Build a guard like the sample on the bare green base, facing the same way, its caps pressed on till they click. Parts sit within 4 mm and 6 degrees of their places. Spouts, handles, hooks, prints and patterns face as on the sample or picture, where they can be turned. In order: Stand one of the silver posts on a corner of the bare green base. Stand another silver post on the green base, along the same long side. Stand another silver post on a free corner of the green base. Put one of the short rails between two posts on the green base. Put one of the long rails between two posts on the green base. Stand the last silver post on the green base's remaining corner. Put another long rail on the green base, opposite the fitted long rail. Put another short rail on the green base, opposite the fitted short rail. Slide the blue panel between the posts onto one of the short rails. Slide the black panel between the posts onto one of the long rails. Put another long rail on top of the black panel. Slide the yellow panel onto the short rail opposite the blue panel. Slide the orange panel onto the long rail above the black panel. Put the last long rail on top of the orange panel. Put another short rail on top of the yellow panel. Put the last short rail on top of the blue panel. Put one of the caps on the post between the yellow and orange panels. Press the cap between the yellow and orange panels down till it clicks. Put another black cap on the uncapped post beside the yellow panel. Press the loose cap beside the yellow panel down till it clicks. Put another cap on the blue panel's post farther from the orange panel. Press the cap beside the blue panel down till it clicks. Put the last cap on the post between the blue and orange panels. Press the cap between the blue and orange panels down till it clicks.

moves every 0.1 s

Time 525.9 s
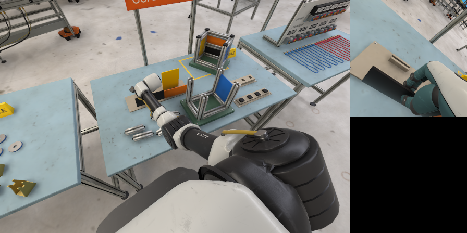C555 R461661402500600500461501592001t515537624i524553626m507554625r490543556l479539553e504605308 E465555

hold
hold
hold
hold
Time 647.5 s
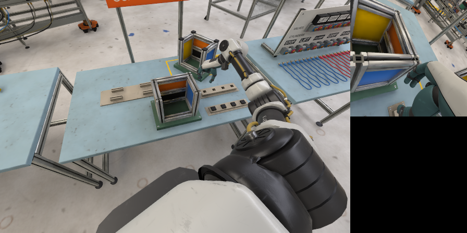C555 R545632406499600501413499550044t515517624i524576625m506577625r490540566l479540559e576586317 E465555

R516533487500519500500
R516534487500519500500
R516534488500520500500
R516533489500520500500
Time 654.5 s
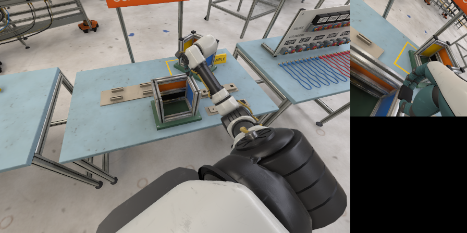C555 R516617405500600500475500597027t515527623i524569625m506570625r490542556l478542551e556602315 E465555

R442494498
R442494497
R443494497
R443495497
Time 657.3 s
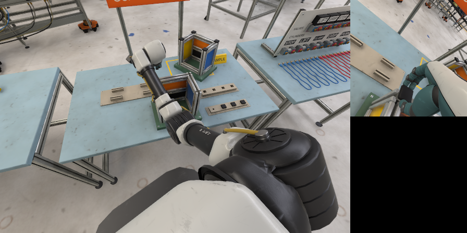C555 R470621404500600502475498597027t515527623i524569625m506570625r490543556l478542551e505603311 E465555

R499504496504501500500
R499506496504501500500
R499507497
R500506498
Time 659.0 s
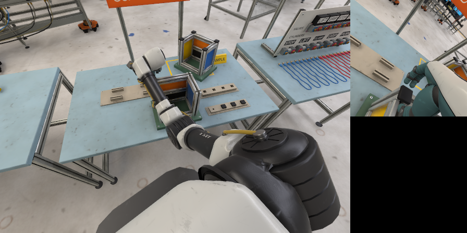C555 R470625403500600506476494597042t515519624i524576625m506576625r490540561l478540555e506606308 E465555

R500496498r500500502
R500493498r500500502
R499489500r500500502l500500502
R498487503499500500500r500500502
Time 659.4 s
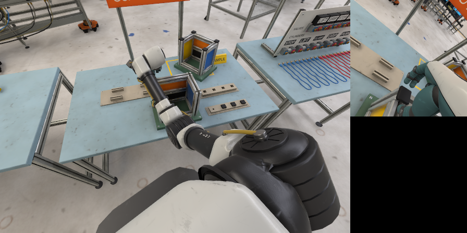C555 R470623403500600506476494597043t515518625i524576625m507576625r490540564l479539559e506606309 E465555

R498489509498500500500r500500502
R497492515496500500500r500500502
R497495517496500500500
R497497513497500500500
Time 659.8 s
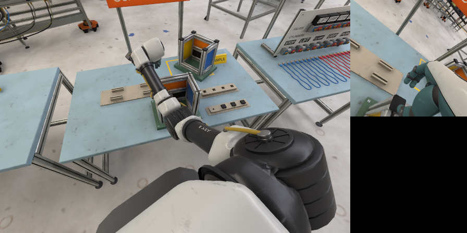C555 R469620408500600502476498597043t515518625i524576625m507576625r490540566l479539560e504599315 E465555

R498498507
hold
R500497499500500500500
R500498498
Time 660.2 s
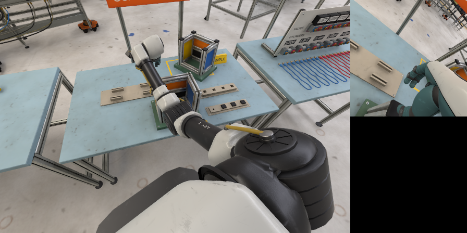C555 R469620411500600500476500597043t515518625i524576625m507576625r490540566l479539560e503597317 E465555

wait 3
R499498498
hold
R499498498
hold
hold
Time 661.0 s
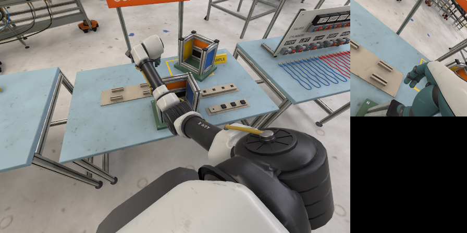C555 R469620411500600500476500597043t515518625i524576625m507576625r490540566l479539560e503597317 E465555

hold
R500501499
R500505499
R500509498
R500510498
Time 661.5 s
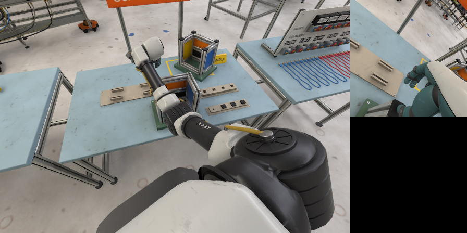C555 R469622411500600500476500597043t515517625i524576625m507576625r490540566l479539560e503597316 E465555

R500512498
R500517498
R500520498t501500500
R500522498
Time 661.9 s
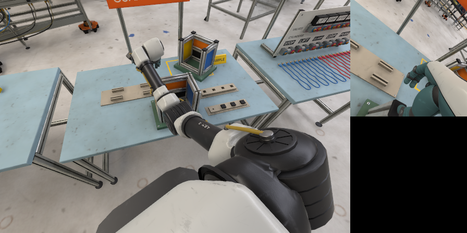C555 R468622412499600501476499597043t514517624i524576625m507576625r490540566l479539560e503597319 E465555

R500523498
R500522498
R500518498t501501501
R500514498
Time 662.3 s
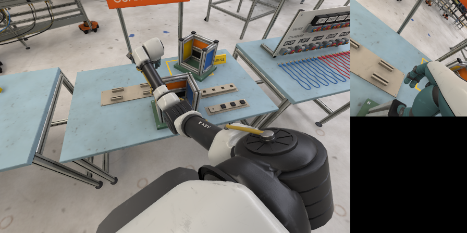C555 R468623413499600499476500597043t514517624i524576625m507576625r490540566l479539560e503596319 E465555

R500505498
R499497498t501501501
R499492498
R499489498
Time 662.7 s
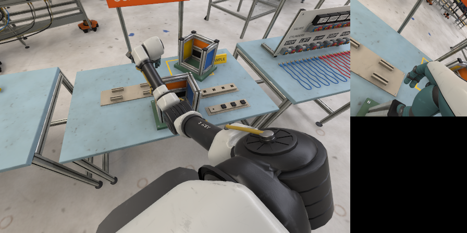C555 R469622411500600499476501597043t515518625i524576625m507576625r490540566l479539560e503596317 E465555

hold
R500494497t500499500
hold
hold
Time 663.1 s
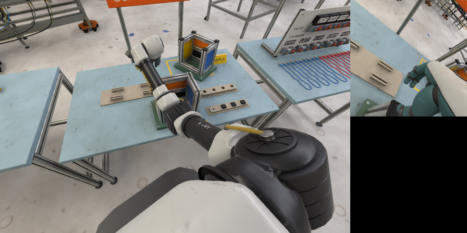C555 R469620411500600500476500597043t515518625i524576625m507576625r490540566l479539560e503597317 E465555

hold
hold
R505497498
R511497497
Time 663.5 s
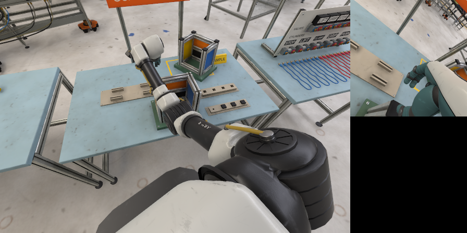C555 R469620411500600500476500597043t515517625i524576625m507576625r490540566l479539560e504597317 E465555

R523497495
R534496495
R545496494
R552495494
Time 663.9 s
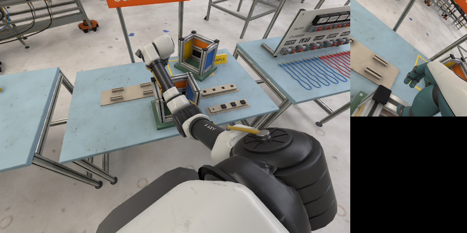C555 R482619409500600500476500597043t515517625i524576625m506576625r490540566l479539560e514602317 E465555

R557496493
R556496493
R556497492
R557498493
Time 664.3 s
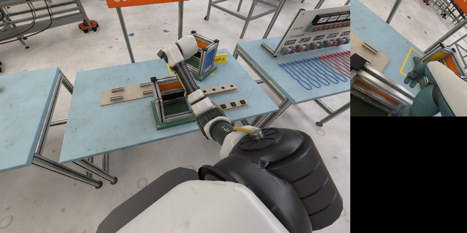C555 R504618407500600500476500597043t515517625i524576625m506576625r490540566l479539560e536605316 E465555

R557499493
R556501493500499500500
R554507493
R553515493
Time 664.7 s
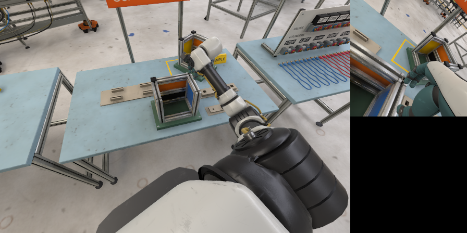C555 R527620405500600500475500597043t515517625i524576625m506576625r490540566l479539560e566599313 E465555

R550523493
R545529494
R541536495
R538540495
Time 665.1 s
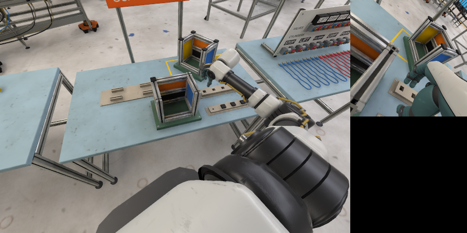C555 R546632403500600500475500597043t515517625i524576625m506576625r490540566l479539560e587587306 E465555

R537542495
R536541496500500500500
R537542496
R536542495
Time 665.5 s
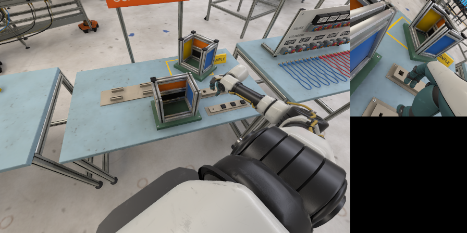C555 R561650401500600500475500597043t515517625i524576625m506576625r490540566l479539560e591587301 E465555

R535542495
R535541495
R531536496
R525530496
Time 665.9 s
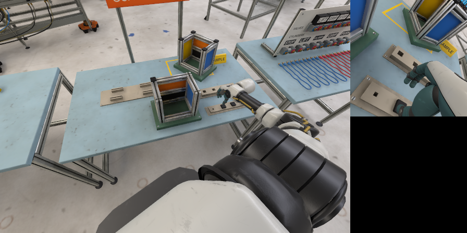C555 R576667399500600500475500597043t515517625i524576625m506576625r490540566l479539560e587593300 E465555

R516520497
R510511498
R504504499
hold
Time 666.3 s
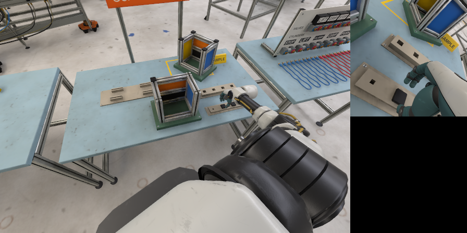C555 R581673399500600500475500597043t515517625i524576625m506576625r490540566l479539560e584595300 E465555

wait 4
R499497499
hold
hold
hold
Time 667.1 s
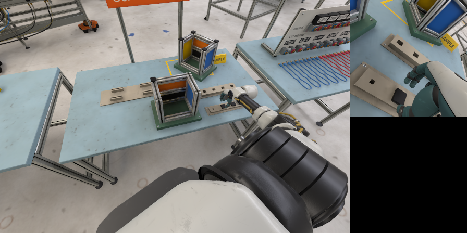C555 R581673399500600500475500597043t515517625i524576625m506576625r490540566l479539560e584595301 E465555

R499501499
R499505499500499500500
R498510499
R498513499
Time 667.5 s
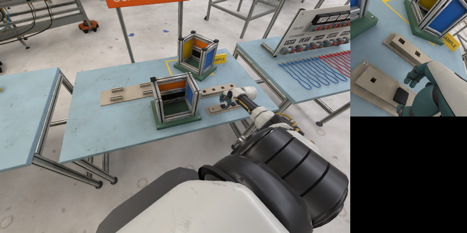C555 R581677399500600500474500597043t515517625i524576625m506576625r490540566l479539560e582597302 E465555

R498512499
R499508499
hold
hold
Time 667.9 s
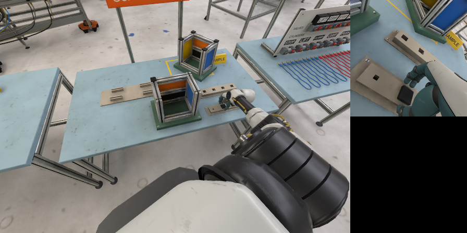C555 R581680399500600500474500597043t515517625i524576625m506576625r490540566l479539560e578599303 E465555

hold
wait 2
Rt500506500i500495500m500496500
hold
Ri500495500m500496500
